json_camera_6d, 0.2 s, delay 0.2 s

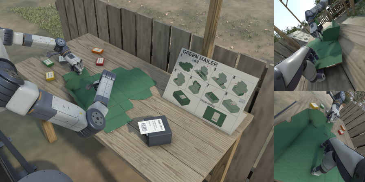R -208 31 1435, 2 76 65, -53 -55 65, 59, tips 13 -6 123, 12 93 124, 6 44 73, -10 41 65, -21 39 59. L -373 -102 1594, 27 86 43, -72 -12 69, 19, tips 17 -23 107, 17 -70 107, 6 -43 75, -10 -40 66, -21 -39 59. Base. Camera 956, -1 -77 -64
{"right": {"position": [-0.208, 0.031, 1.435], "rotation": [-0.849, 0.356, -0.390, -0.528, -0.549, 0.648], "gripper": 0.059, "thumb": [0.013, -0.006, 0.123], "index": [0.012, 0.093, 0.124], "middle": [0.006, 0.044, 0.073], "ring": [-0.010, 0.041, 0.065], "little": [-0.021, 0.039, 0.059]}, "left": {"position": [-0.373, -0.102, 1.594], "rotation": [-0.647, 0.491, -0.584, -0.715, -0.124, 0.688], "gripper": 0.019, "thumb": [0.017, -0.023, 0.107], "index": [0.017, -0.070, 0.107], "middle": [0.006, -0.043, 0.075], "ring": [-0.010, -0.040, 0.066], "little": [-0.021, -0.039, 0.059]}, "base": [0.000, 0.000, 0.000]}

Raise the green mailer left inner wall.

{"right": {"position": [-0.208, 0.057, 1.447], "rotation": [-0.846, 0.344, -0.407, -0.533, -0.540, 0.652], "gripper": 0.044, "thumb": [0.015, 0.000, 0.125], "index": [0.015, 0.093, 0.125], "middle": [0.006, 0.044, 0.072], "ring": [-0.010, 0.041, 0.064], "little": [-0.021, 0.039, 0.059]}, "left": {"position": [-0.348, -0.129, 1.534], "rotation": [-0.646, 0.491, -0.585, -0.717, -0.127, 0.685], "gripper": 0.018, "thumb": [0.017, -0.023, 0.107], "index": [0.017, -0.070, 0.107], "middle": [0.006, -0.043, 0.075], "ring": [-0.010, -0.040, 0.067], "little": [-0.021, -0.039, 0.059]}, "base": [0.000, 0.000, 0.000]}
